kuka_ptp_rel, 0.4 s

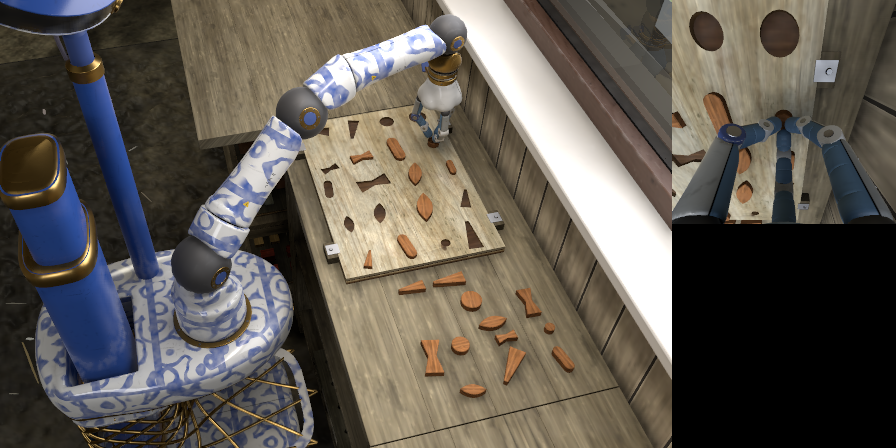R joints -35 48 -35 42 25 95 42, 599 222 850, 0 0 -100, 87 -50 0, 5, tips 0 -12 146, 9 5 147, -9 5 147. Torso joints 274. Base. Camera 90 -921 1943, 16 64 -75, 97 -25 0

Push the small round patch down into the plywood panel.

PTP_REL {A1 -2.07, A2 0.34, A3 -3.06, A4 3.88, A5 2.08, A6 -2.78, A7 -1.58}
GRIP(0.0)
SET_thumb({thumb_x 0.0, thumb_y 4.6, thumb_z 0.3})
SET_index({index_x -1.4, index_y -0.9, index_z -0.5})
SET_middle({middle_x 1.4, middle_y -0.9, middle_z -0.5})
